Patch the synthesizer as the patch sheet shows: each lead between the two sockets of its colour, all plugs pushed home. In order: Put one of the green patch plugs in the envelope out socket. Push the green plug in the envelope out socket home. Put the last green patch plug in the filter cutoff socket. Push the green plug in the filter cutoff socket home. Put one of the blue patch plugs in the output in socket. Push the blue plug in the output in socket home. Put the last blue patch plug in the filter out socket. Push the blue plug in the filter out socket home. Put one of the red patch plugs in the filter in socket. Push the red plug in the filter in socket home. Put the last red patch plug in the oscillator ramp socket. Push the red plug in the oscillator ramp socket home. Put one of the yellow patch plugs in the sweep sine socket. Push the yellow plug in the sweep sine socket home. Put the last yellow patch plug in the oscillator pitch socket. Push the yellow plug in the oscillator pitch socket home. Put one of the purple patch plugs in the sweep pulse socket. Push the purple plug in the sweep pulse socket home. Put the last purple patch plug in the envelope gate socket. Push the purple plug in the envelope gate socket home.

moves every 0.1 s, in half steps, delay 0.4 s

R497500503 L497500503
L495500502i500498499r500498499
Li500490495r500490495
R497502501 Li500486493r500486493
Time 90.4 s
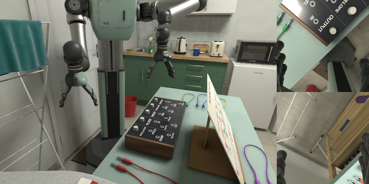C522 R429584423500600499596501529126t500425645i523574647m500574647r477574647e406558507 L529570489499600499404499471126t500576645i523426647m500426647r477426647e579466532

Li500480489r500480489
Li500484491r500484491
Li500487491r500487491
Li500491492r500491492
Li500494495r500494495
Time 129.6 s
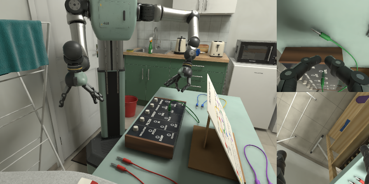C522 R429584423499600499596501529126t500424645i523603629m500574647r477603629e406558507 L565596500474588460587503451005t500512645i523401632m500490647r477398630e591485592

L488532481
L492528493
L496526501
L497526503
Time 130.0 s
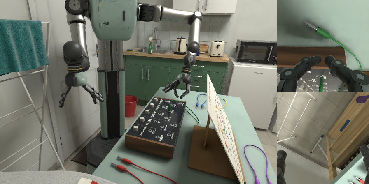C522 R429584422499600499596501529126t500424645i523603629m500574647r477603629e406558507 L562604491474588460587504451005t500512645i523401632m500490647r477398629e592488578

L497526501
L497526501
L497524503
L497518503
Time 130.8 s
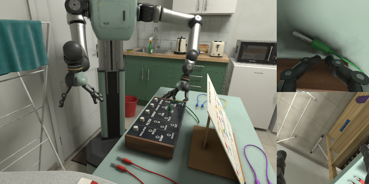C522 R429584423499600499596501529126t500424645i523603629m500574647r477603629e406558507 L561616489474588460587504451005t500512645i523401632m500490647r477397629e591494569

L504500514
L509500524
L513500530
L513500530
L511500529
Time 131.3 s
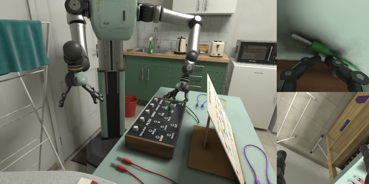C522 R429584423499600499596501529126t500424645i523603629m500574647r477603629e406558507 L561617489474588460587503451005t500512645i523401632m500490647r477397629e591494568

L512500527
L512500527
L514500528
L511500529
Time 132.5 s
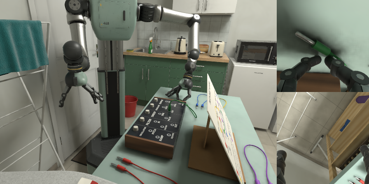C522 R429584423499600499596501529126t500424645i523603629m500574647r477603629e406558507 L570616505474588460587503451005t500512645i523401632m500490647r477397629e592491583

L510500527
L507500517
L502496507
L497472501
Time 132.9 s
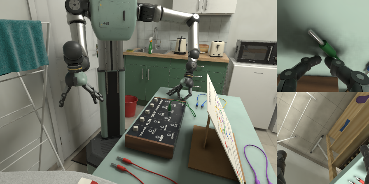C522 R429584423499600499596501529126t500424645i523603629m500574647r477603629e406558507 L574617511474588460587503451005t500512645i523401632m500490647r477397629e591490588

L496444501
L497432503
L496430505
L495432502
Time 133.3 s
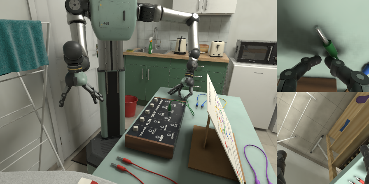C522 R429584423499600499596501529126t500424645i523603629m500574647r477603629e406558507 L576616514474588460587503451005t500512645i523401632m500490647r477397629e591489590

L496438501
L497462501
L497488501
hold
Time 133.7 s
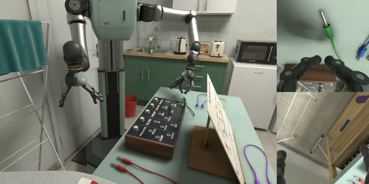C522 R429584423499600499596501529126t500424645i523603629m500574647r477603629e406558507 L576603515475588460587503451005t500512645i523401632m500490647r477397629e589484600

hold
L494502498520494490500t500502500m500498500
L495502496541488480500t500505500m500495500
L494502492550484479500t500508500m500492500
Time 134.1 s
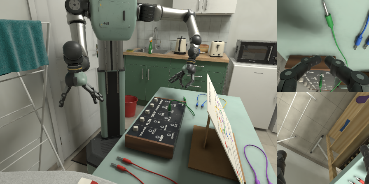C522 R429584423499600499596501529126t500424645i523603629m500574647r477603629e406558507 L576594515475588460587503451005t500512645i523401632m500490647r477397629e588482606

L494502492551484480500t500509500m500491500
L497502490551484480500e511512341
L498502493551484480500
L498500493553484480500
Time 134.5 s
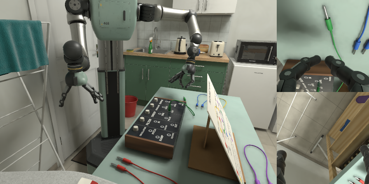C522 R429583423499600499596501529126t500424645i523603629m500574647r477603629e406558507 L576594514482594472590504456007t500513645i523401632m500488647r477397629e590483599

L494504494554484485500e463512320
L494504494553484487500e444504320
L498502493552484484500e424504323
L498502495551480482500e403520329
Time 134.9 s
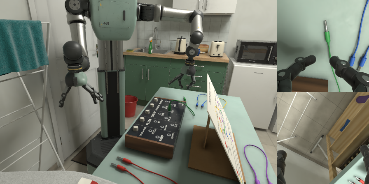C522 R429584422499600499596501529126t500424645i523603629m500574647r477603629e406558507 L576595513496600507595506469024t500521645i523401632m500480647r477397629e592485571

L497502497546480482500
L496500499529488489500
hold
hold
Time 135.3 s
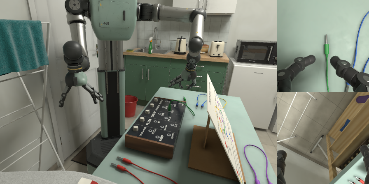C522 R429584422499600499596501529126t500424645i523603629m500574647r477603629e406558507 L576596512503589545598506483025t500522645i523401632m500479647r477397629e583485537

hold
L500530513501502498500
L503560516
L503566516500504500500
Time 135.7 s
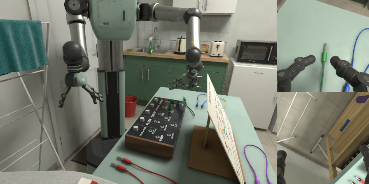C522 R429584422499600499596501529126t500424645i523603629m500574647r477603629e406558508 L576596511504577564600501493025t500522645i523401632m500479647r477397629e570487519

L501558515500504500500
L499548515
L497538509
L495528509
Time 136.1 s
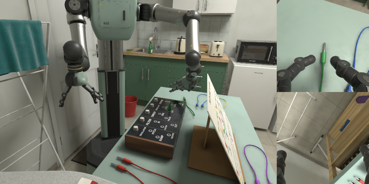C522 R429584423499600499596501529126t500424645i523603629m500574647r477603629e406558507 L577603512505576564600500492025t500522645i523401632m500479647r477397629e568492518

L493520508
L495516509
L497514509
L497508509
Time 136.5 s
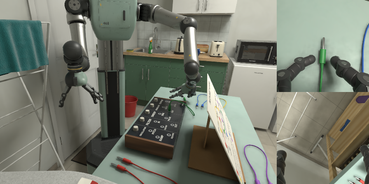C522 R429583423499600499596501529126t500424645i523603629m500574647r477603629e406558507 L578614514506576564600500490025t500522645i523401632m500479647r477397629e565500516

hold
hold
hold
L494504511
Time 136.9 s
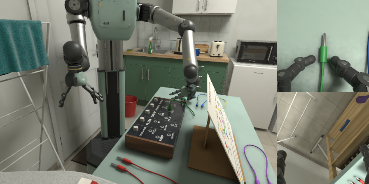C522 R429584423499600499596501529126t500424645i523603629m500574647r477603629e406558507 L578618513506577564599500490025t500522645i523401632m500479647r477397629e562504516

L494508511
hold
Lt500502501
hold
hold
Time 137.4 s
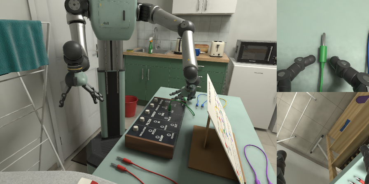C522 R429584423499600499596501529126t500424645i523603629m500574647r477603629e406558507 L578619513507577564600500490024t500521645i523401632m500479647r477397629e562504515

L494508511t500498500i500497497m500503500
L494510511t500496500m500505500
Le469530485
Lm500505500
Lt500496500m500505500
L492510510t500496500m500505500
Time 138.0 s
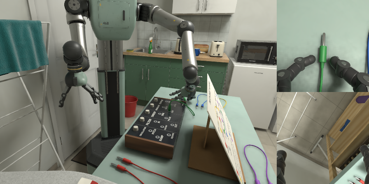C522 R429584423500600499596501529126t500424645i523603629m500574647r477603629e406558507 L578619513507576564600499490024t500521644i523401632m500479646r477397629e562505515

Lm500505500
Lt500495500m500506500
Lm500506500
Lt500495500m500506500
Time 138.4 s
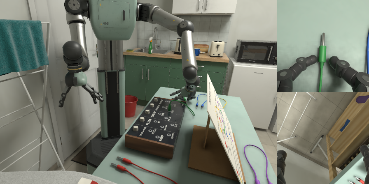C522 R429584423500600499596501529126t500424645i523603629m500574647r477603629e406558507 L578619513507576564600499490020t500520645i523401633m500482647r477397629e561504514

Lt500494500m500506500
Lm500506499
Lt500494499m500502499
Lt500496499m500505498
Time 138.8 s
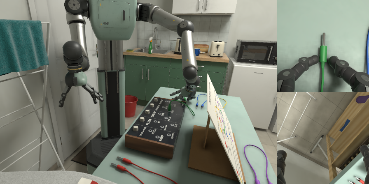C522 R429584423500600499596501529126t500424645i523603629m500574647r477603629e406558507 L578619513507576564600499490015t500519645i523401633m500486647r477397629e561504514

Lt500493497i500498498m500510496r500503503
Lt500490496i500502501m500515493r500506505
Lt500489496i500505504m500515493
Li500505504r500506505
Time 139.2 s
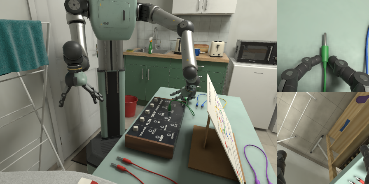C522 R429584423500600499596501529126t500424645i523603629m500574647r477603629e406558507 L579618513508576564599498490010t500518646i523401633m500490647r477397629e561504514

Li500504503r500506505
L490508511t500487496m500514493r500506505
L490496511t500486495i500502501m500516492r500506505
L490476511i500502501r500506505
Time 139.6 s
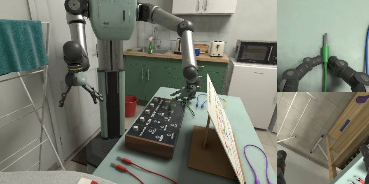C522 R429584423500600499596501529126t500424645i523603629m500574647r477603629e406558507 L579619513507576564600499490008t500519645i523406636m500493646r477399630e561504514

L492442512500498500500m500517491r500506505
L490416505498496499500t500491497i500504502m500512494r500507505
L477412488489490501500t500493497i500505503m500511495r500507505
L462422463477484500500t500491497i500505503m500513494r500506504
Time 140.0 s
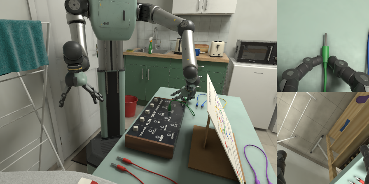C522 R429584423499600499596501529126t500424645i523603629m500574647r477603629e406558507 L578618513506577564599500490007t500517645i523411640m500493646r477403634e562503515

L449440440466478501500t500490497i500504502m500515493r500505503
L439452420458474500500t500489496m500516492
L435456412456472498500t500493498i500502501m500511495r500503502e516474522
L435456412455472495500t500492497i500503501m500513494r500503502e513476517
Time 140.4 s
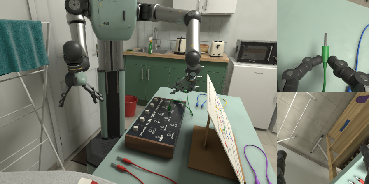C522 R429583423499600499596501529126t500424645i523603629m500574647r477603629e406558507 L575601510503581558600500495008t500517645i523415642m500492646r477410639e571490520

L433456411454472492500m500511495
L433458411455472491500m500513494r500501500
L433458411456472487500i500503501m500511495r500499499
L434460409457474485500t500494498i500501500m500510496
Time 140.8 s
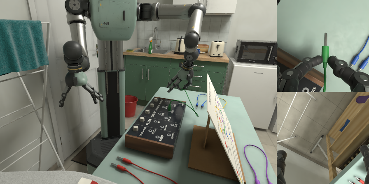C522 R429584423499600499596501529126t500424645i523603629m500574647r477603629e406558507 L563590491496595530599499514007t500517645i523418644m500492646r477414642e579480530

L435462406457474483500t500493498m500511495r500501501
L438468404458474481500t500494498m500510496r500502501
L441474401460474480500t500493497m500512494e445506428
L446480394461474478500t500491497m500513494r500500499e427504418
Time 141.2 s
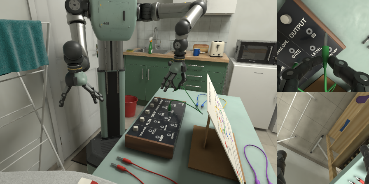C522 R429583423499600499596501529126t500424645i523603629m500574647r477603629e406558507 L549581471502600496594499535008t500517645i523422645m500492646r477416643e580476532

L448482393464474475500t500490496m500515492r500501500
L449486396465476473500t500489496m500517492r500502501
L450486394466476471500t500488495i500501501m500518490r500504502
L450488394468474470500m500518491
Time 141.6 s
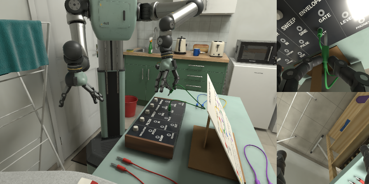C522 R429583423499600499596501529126t500424645i523603629m500574647r477603629e406558507 L537574448519593469585500553008t500518645i523422645m500492647r477418644e571474520

L456508413475478474500
L464534439480484478500r500502501
L478564471488492485500
L489582496e456570499
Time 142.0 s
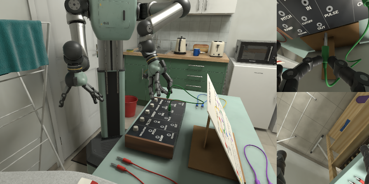C522 R429584423499600499596501529126t500424645i523603629m500574647r477603629e406558507 L528570423543577453573501568007t500517645i523422645m500493646r477420644e547477500

L497574508499500497500e475556504
L497556509498500499500e485544506
L497530508t500490496m500515492
Lt500494498m500510495
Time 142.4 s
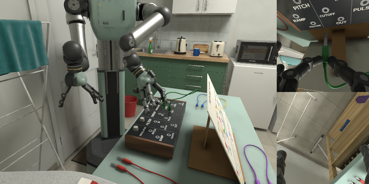C522 R429584422500600499596501529126t500424645i523603629m500574647r477603629e406558508 L521579411557565450566500575007t500517645i523423645m500493646r477422645e522489492

Lt500495498i500499499m500509496r500499499
Li500497499r500497498
Li500496498
Lr500497498
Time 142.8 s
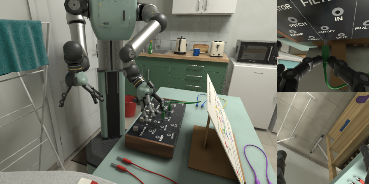C522 R429584423499600499596501529126t500424645i523603629m500574647r477603629e406558508 L521589411558564449566501575007t500517645i523423645m500493646r477422645e518497492

L497502503502500501500
L496508499504500499500
L495512496505500498500
L496510501
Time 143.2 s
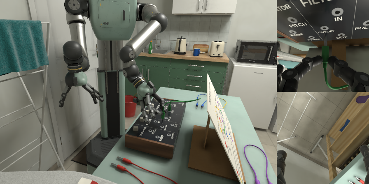C522 R429584423499600499596501529126t500424645i523603629m500574647r477603629e406558508 L521589411558564449566501575008t500518645i523420644m500492646r477420644e518497492

L497508503
L498512506
L498514506
L498514506
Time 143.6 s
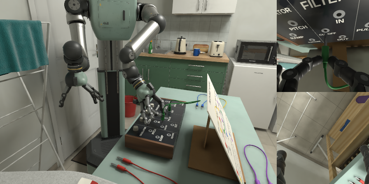C522 R429584423499600499596501529126t500424645i523603629m500574647r477603629e406558508 L521591410558565451566498575008t500518645i523419643m500492646r477419643e516498492

L496510505
L496506505
hold
hold
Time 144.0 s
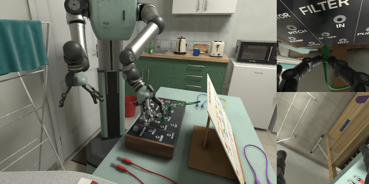C522 R429584423499600499596501529126t500424645i523603629m500574647r477603629e406558508 L521593410558565451566498575008t500518645i523419643m500492646r477419643e515500493

hold
L498500506502498501500
Lt500497499m500506498r500499500
L498498506t500499500m500501500r500499500
Lt500501500m500499500r500501500
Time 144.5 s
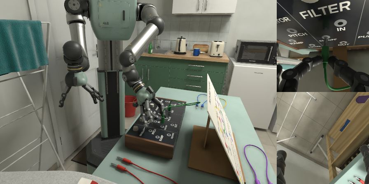C522 R429584423499600499596501529126t500424645i523603629m500574647r477603629e406558508 L521594410558565451566498575008t500518645i523419643m500492646r477419643e515501493

L498498506r500501500
L498498506502500505500t500501500m500499500
L501498504509500516500t500502500i500497499m500497500r500497499
L503498503517498525500t500505500i500494497m500493500r500494497
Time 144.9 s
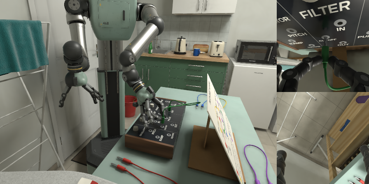C522 R429584423499600499596501529126t500424645i523603629m500574647r477603629e406558508 L521594410558565452566498575009t500518645i523419643m500492647r477418643e515501493

L506498502520498528500i500487492m500491500r500487493
L506498502521500531500i500487492m500493500r500485491
L503496503519500530500i500487491r500486491
L502496505517500525500t500499500i500491493r500491493
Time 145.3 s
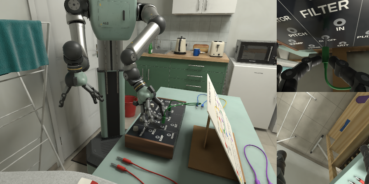C522 R429584423500600499596501529126t500424645i523603629m500574647r477603629e406558508 L521594410554570453566499575011t500519645i523418643m500490647r477419643e518499493

L500498506510500514500i500494495
Lt500497500r500497497
Li500497497
Lr500496497
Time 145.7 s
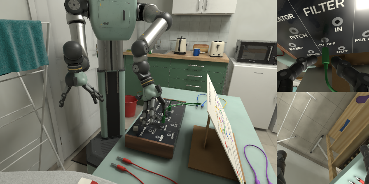C522 R429584423499600499596501529126t500424645i523603629m500574647r477603629e406558508 L522594410538586465565502576023t500523645i523404635m500482647r477403634e525495493

Lt500497500i500499499m500503500r500497497
L502498507t500495500m500505500
L504496508t500495500m500505500
Lt500494500m500505500
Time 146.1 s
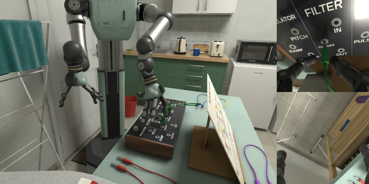C522 R429584423499600499596501529126t500424645i523603629m500574647r477603629e406558508 L523593410532589469565503576022t500521645i523398630m500482647r477400632e527494493

L497498508t500494500m500505500
Lt500494500m500505500
Lt500491496i500499499m500514494r500502502
Lt500481490i500502501m500531482r500505504
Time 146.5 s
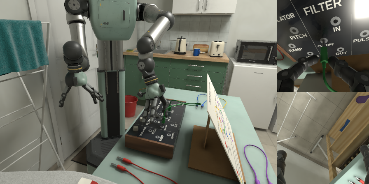C522 R429584423499600499596501529126t500424645i523603629m500574647r477603629e406558508 L523593410532589469565503576015t500518645i523399631m500485647r477398629e527494494

Lt500471482i500505504m500544467r500506505
Li500507505r500506505
Lt500471482i500505504m500543468r500506505
Li500503502r500506505
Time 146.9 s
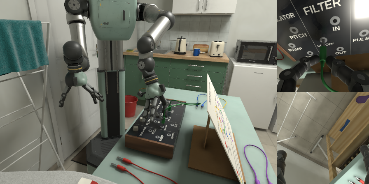C522 R429584423499600499596501529126t500424645i523603629m500574647r477603629e406558508 L523593410532589469565503576009t500514646i523399631m500487648r477398629e528494494

Lt500472483i500501501r500507505
Lr500507504
Li500502501r500506504
Li500501501r500506504
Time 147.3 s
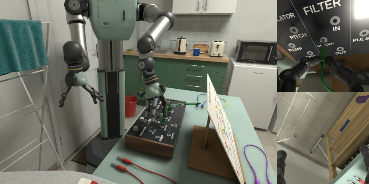C522 R429584423499600499596501529126t500424645i523603629m500574647r477603629e406558508 L523593410532589469565503576005t500512644i523409639m500489646r477404635e528494494

L499500508i500501501r500507504
Li500502501r500504502
Li500501500r500501500
Lr500501500
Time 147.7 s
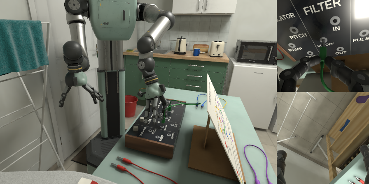C522 R429584423499600499596501529126t500424645i523603629m500574647r477603629e406558508 L523593410532589469565503576005t500512644i523411640m500489646r477412640e528494494

Lr500502501
Lt500478488m500535478
Lt500492497i500498499m500513495r500499500
L495498507t500501500i500499499m500500501
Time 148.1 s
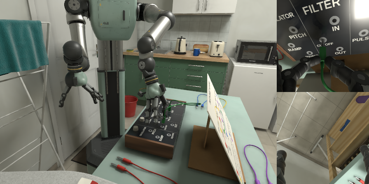C522 R429584423499600499596501529126t500424645i523603629m500574647r477603629e406558508 L524593410532589468565503576005t500512644i523415643m500489646r477418643e528494494

Lm500499500
Lt500500499
L494504504t500500499i500502501m500500499
L493506502t500503499i500499500m500498499r500497498
Lt500506500i500494496m500495499r500491494
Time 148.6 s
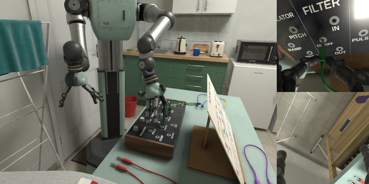C522 R429584423499600499596501529126t500424645i523603629m500574647r477603629e406558508 L523593410532589469565503576009t500514645i523417644m500487647r477417643e528494494

L496502505t500507501i500487492m500495500r500486491
Lt500505501i500488491r500488492
Lt500502501i500490493r500489492
Li500488490
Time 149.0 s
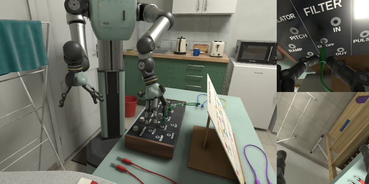C522 R429584423499600499596501529126t500424645i523603629m500574647r477603629e406558508 L523593410532589469565503576011t500515644i523417643m500486647r477417643e527494494

hold
Li500493494r500496497
hold
Li500496496
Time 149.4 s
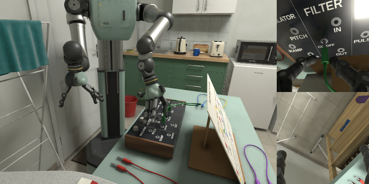C522 R429584423499600499596501529126t500424645i523603629m500574647r477603629e406558508 L523594410532589469565503576021t500520645i523406636m500482646r477402633e527494494

L498498506t500496500i500498498m500503500
L501496503498500499500t500495500m500505500
L503496503t500494500
Lt500494500m500505500
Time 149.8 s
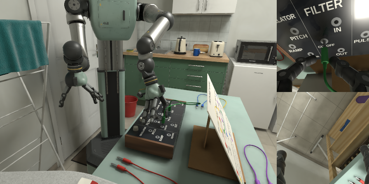C522 R429584423499600499596501529126t500424645i523603629m500574647r477603629e406558508 L523594410532589469565503576021t500520645i523399631m500481646r477398630e527494494

Lt500494500m500505500
L495500507t500499500m500501500
Lt500489495i500499499m500517492r500502502
Lt500478488i500502501m500533480r500506505
